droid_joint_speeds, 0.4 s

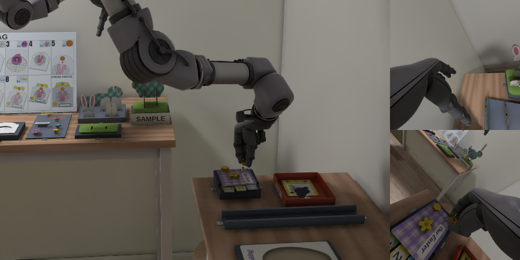R joints 8 25 72 62 -75 -84, 423 -364 64, 0 0 -100, 36 93 0, 13, tips 15 33 124, 22 61 126, 5 60 125, -12 43 56, -28 40 51. L joints 23 23 88 24 -74 -1, 593 425 282, 0 0 -100, -100 0 0, 96, tips 15 12 123, 26 -105 124, 5 -106 125, -16 -106 122, -40 -102 103. Torso joints 731. Base. Camera -656 -1325 609, 65 69 -31, 73 -68 0

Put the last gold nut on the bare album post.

[-0.05, -0.02, 0.06, -0.02, 0.01, 0.02, 1.00, 0.000, 0.000, 0.000, 0.000, 0.000, 0.000, 0.000, 0.000, 0.000, 0.000, 0.000, 0.000, 0.000, 0.000, 0.000, 0.00, 0.00, 0.00, 0.00, 0.00, 0.00, 0.00, 0.000, 0.000, 0.000, 0.000, 0.000, 0.000, 0.000, 0.000, 0.000, 0.000, 0.000, 0.000, 0.000, 0.000, 0.000, 0.000, 0.000, 0.000, 0.000]
